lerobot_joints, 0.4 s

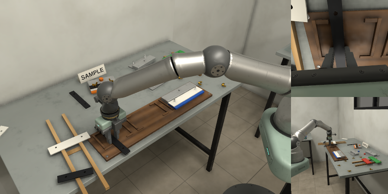R joints -15 64 -6 52 6 64 46, 726 143 26, 1 0 -100, -60 -80 -1, 25. Torso joints 535. Camera 481 813 768, 13 -78 -61, -99 -17 0
{"j1.pos": -14.5, "j2.pos": 64.0, "j3.pos": -6.5, "j4.pos": 51.5, "j5.pos": 6.4, "j6.pos": 64.4, "j7.pos": 45.7, "grip.pos": 23, "t1.pos": 535.1}

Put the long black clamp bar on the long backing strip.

{"j1.pos": -14.5, "j2.pos": 61.4, "j3.pos": -7.0, "j4.pos": 53.9, "j5.pos": 6.7, "j6.pos": 64.6, "j7.pos": 47.1, "grip.pos": 14, "t1.pos": 535.2}
